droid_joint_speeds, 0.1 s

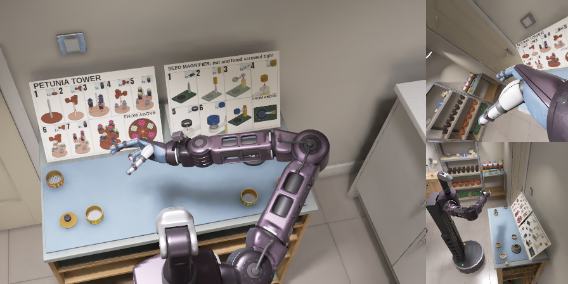R joints 115 47 -113 126 -164 3 5, 418 61 488, -30 95 -8, 92 27 -27, 81, tips 13 -11 103, 20 89 104, 5 90 105, -9 34 56, -18 33 50. Torso joints 816. Base. Camera -306 70 1551, 55 -19 -81, -26 -97 5

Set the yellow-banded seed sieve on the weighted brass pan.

[0.27, -0.37, -0.03, 0.12, 0.70, 0.88, -0.52, 0.00, 0.000, 0.000, 0.000, 0.000, 0.000, 0.000, 0.000, 0.000, 0.000, 0.000, 0.000, 0.000, 0.000, 0.000, 0.000, -0.005, 0.000, 0.000, 0.00]
